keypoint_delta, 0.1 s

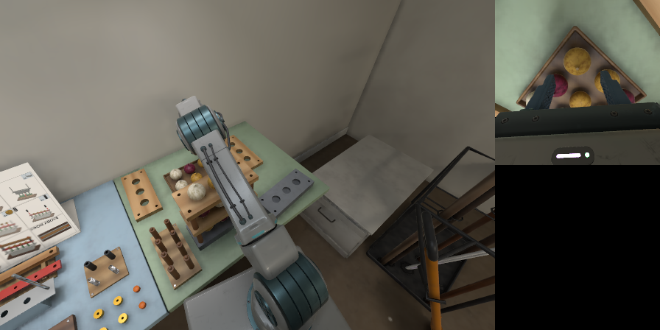R -215 667 708, 0 100 -1, 99 0 -14, 66. Base. Camera 771, 0 73 68, 100 0 0

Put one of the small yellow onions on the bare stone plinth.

R500507501500500501500500499
